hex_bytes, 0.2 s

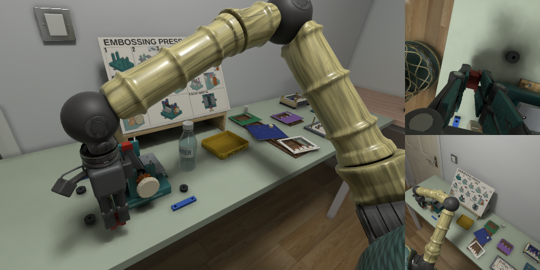R -176 384 315, 0 100 1, -54 0 84, 20. Base. Camera 458, 2 49 87, 100 -5 0

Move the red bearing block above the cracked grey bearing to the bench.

8017FE929800800800E4C800800800
